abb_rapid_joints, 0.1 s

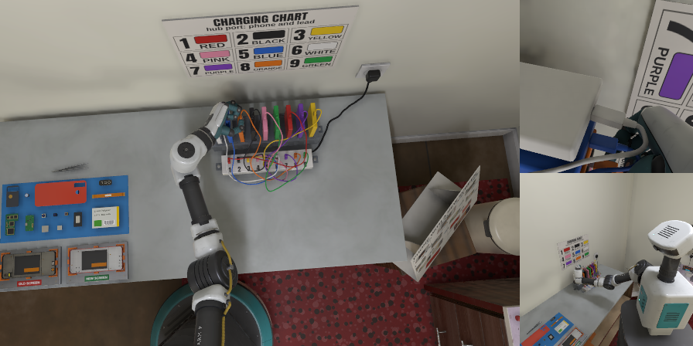R joints 36 28 44 -49 -61 20, 493 -659 1002, -44 -75 -49, 83 -55 10, 1, tips 16 35 106, 19 57 107, 6 45 62, -10 43 56, -22 42 51. Torso joints 430. Base. Camera 193 -476 2091, 13 -10 -99, -65 -76 -1
MoveAbsJ [35.6,27.8,44.2,-48.6,-60.8,20.3], vmax, fine, tool0;
g_MoveTo 0.5;
Set_thumb [16.3,35.2,105.8];
Set_index [18.7,56.7,107.0];
Set_middle [6.4,44.7,62.5];
Set_ring [-10.3,43.0,55.6];
Set_little [-22.0,41.7,50.9];
Set_torso [430.3];
Set_base [0.0,0.0,0.0];

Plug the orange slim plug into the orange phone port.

g_MoveTo 0.0;
Set_thumb [18.4,47.1,99.7];
Set_index [20.6,45.8,100.4];
Set_middle [6.5,44.5,63.2];
Set_ring [-10.7,42.5,55.9];
Set_little [-21.4,40.9,51.6];
Set_base [-0.1,-0.1,0.0];
